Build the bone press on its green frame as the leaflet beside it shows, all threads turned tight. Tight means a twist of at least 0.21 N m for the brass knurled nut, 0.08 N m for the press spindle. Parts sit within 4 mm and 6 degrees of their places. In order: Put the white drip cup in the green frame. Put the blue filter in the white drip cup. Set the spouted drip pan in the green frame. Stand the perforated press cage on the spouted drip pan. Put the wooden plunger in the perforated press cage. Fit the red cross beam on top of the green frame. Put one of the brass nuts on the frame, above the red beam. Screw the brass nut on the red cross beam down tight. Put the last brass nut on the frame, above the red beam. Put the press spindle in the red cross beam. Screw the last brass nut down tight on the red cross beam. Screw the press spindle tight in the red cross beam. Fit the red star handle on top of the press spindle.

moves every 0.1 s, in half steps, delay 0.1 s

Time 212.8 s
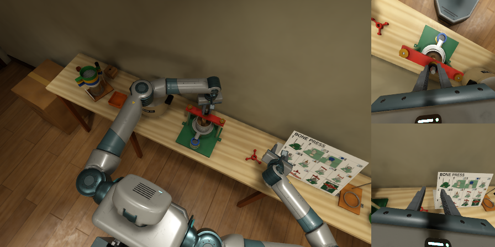C563 R636766355549557566580500440050e636719233 L544786417500600501400500505027e460714398

L497498496500648500500
L497498496500648500500e505508498
L497498496499648502500
L497498496500646500500
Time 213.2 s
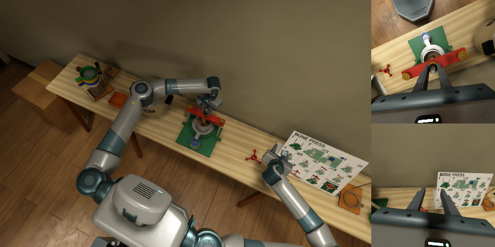C563 R636766355549557566580500440050e636719233 L544786417500600500437500578027e460715399

L497498496500646500500e510510498
L497498496500646500500
L497498496500648500500e508506497
L497498496500648500500
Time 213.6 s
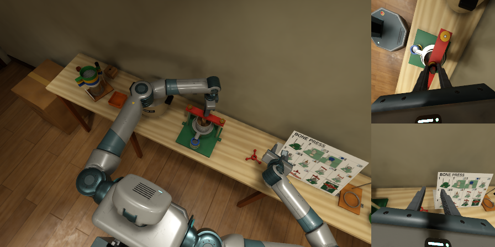C563 R636766355549557566580500440050e636718233 L544786417500600500515500599027e460717399

L497498496500648500500
L497498496500646500500e506502496
L497498496500646500500
L497498496500646500500
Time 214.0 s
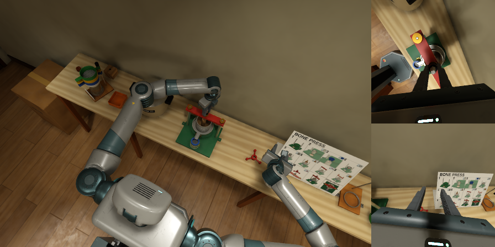C563 R636766355549557566580500440050e636719233 L544786417500600500583500555027e460717399

L496498498500648500500
L496498498500648500500e508506497
L496498498500648500500
L496498498500646500500
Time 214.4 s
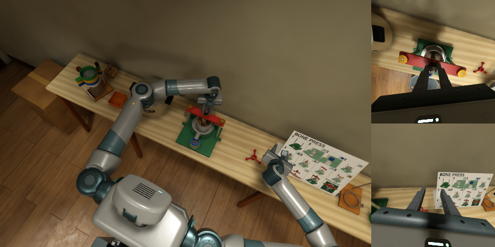C563 R636766355549557566580500440050e636719233 L544786417500600500597500475027e460718399

L497498496500646500500e508506497
L497498496500646500500
L497498496500622500500
L497498496500578500500
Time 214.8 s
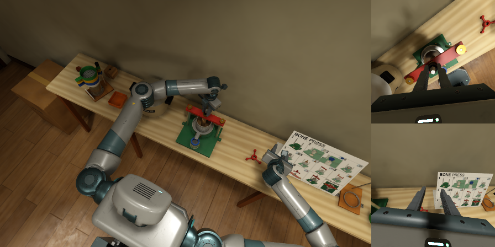C563 R636766355549557566580500440050e636718233 L544786417500600500549500413027e460719399

hold
hold
L496498498500504500500
hold
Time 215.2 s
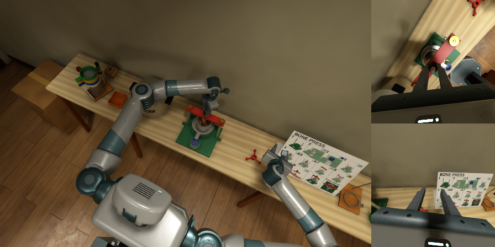C563 R636766355549557566580500440050e636718233 L544786417500600500535500406027e460719399

hold
L496498498500500500511
hold
hold
L496496498
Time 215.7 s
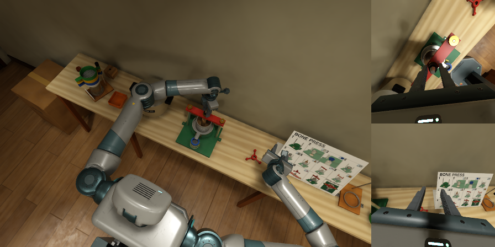C563 R636766355549557566580500440050e636718233 L544786417500600500534500406038e460719399

L496498498500492500500
L496498498500452500500e508498497
L496498498500408500500
L496496498500376500500e508494497
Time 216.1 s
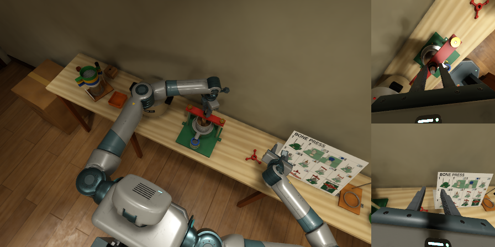C563 R636766355549557566580500440050e636718233 L544786417499600500554500416038e461719399

L496498498500360500500
L496498498500356500500
L498498499500354500500e506496496
L498498499500354500500
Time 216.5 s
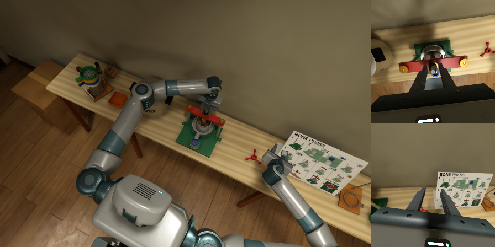C563 R636766355549557566580500440050e636719233 L544786417500600499598500480038e460718399

L498498499502352501500
L496496498502352501500
L496496498500354500500e501496498
L496498498501354498500
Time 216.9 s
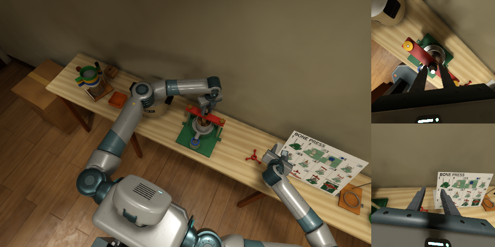C563 R636766355549557566580500440050e636719233 L544786417500600500581500559038e460718399

L496498500500354500500
L496498498500354500500e504498497
L496498498500352500500
L498498499500352500500
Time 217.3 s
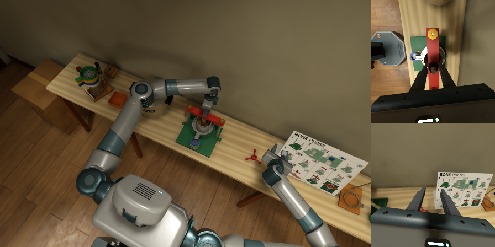C563 R636766355549557566580500440050e636719233 L544786417500600500511500599038e460717399

L496498498500352500500e508496497
L496498498500354500500
L496498498500354500500
L496498498500354500500e506494496
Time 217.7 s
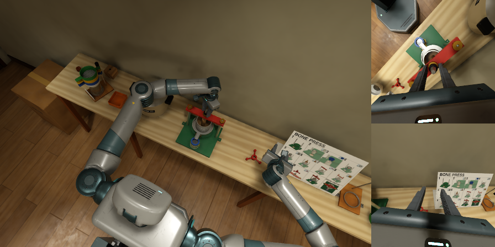C563 R636766355549557566580500440050e636718233 L544786417500600500434500575038e460716399

L496498498500354500500
L498498499500354500500
L496498498500354500500e511494496
L496498498500352500500
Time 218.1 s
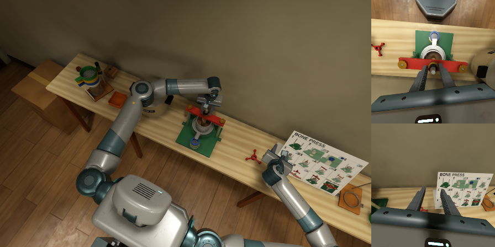C563 R636766355549557566580500440050e636719233 L544786417500600500400500501038e461715398

L496498500500352500500
L496498498501352498500e505494498
L496498498501354498500
L496496498500354500500
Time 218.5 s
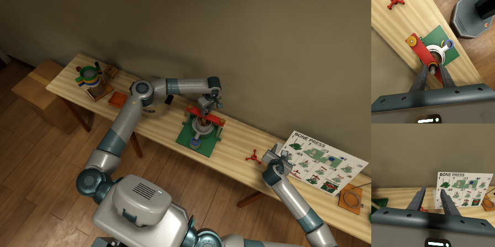C563 R636766355549557566580500440050e636719233 L544786417500600500432500427038e460713398

L496498498500362500500e511494496
L498498499500400500500
L498498499500444500500
hold
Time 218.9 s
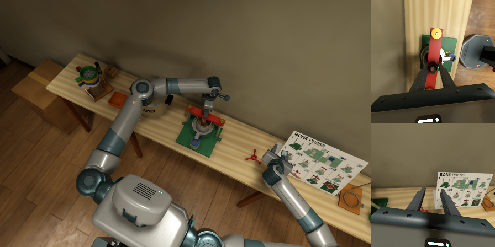C563 R636766355549557566580500440050e636718233 L544786417500600500488500401038e461712398

L496498498500494500482
hold
hold
hold
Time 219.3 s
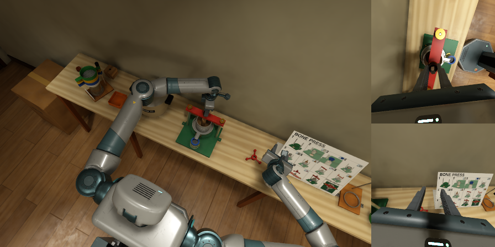C563 R636766355549557566580500440050e636718233 L544786417499600500491500400027e461712398

L496498498500508500500
L496498498500546500500
L496498498500590500504
L496498498500624500500e505510498
L496498498500640500500
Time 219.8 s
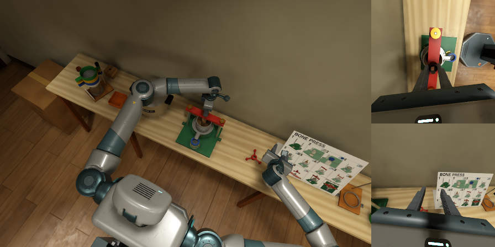C563 R636766355549557566580500440050e636718233 L544786417499600500462500408027e461713398

L496498498500644500500
L496498498500646500500e503512499
L496498498500646500500
L496498498498648499500e505506498
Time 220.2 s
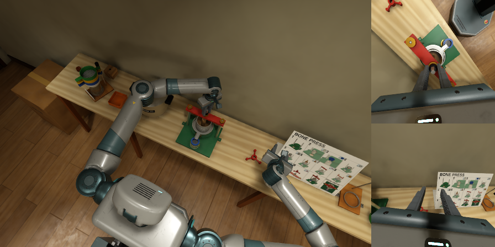C563 R636766355549557566580500440050e636718233 L544786417500600500406500465027e460714398

L496498498498648499500
L496498498500648500500
L496498498500646500500
L496498498500646500500e505506498
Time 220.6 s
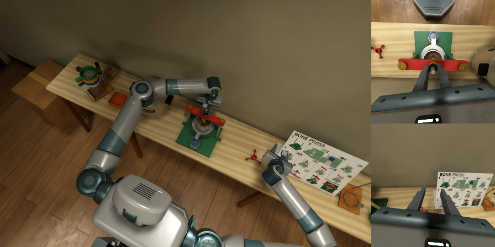C563 R636766355549557566580500440050e636719233 L544786417500600500411500546027e460716398

L497498496500646500500
L497498496500646500500
L497498496500648500500
L497498496500648500500e510508498
